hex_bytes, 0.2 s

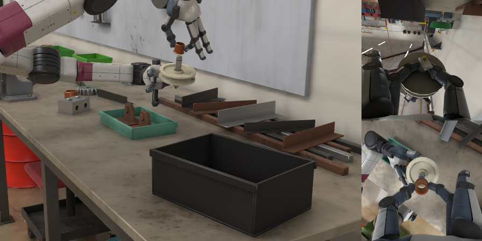R 0 165 1517, -8 93 36, 89 23 -40, 24, tips 0 -22 145, 23 83 143, 0 19 146, -23 83 144. L -17 276 1557, 50 -6 -86, 87 1 50, 11, tips 0 18 144, 23 -89 140, 0 -10 145, -23 -82 144. Camera 470, 0 25 97, 100 -1 0

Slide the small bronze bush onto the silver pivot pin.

85E7FF8708008007FFEDE8008267E68008008008007CD7DA8008008008008017FC7FF800800FF2800800800800800800800800800800800800
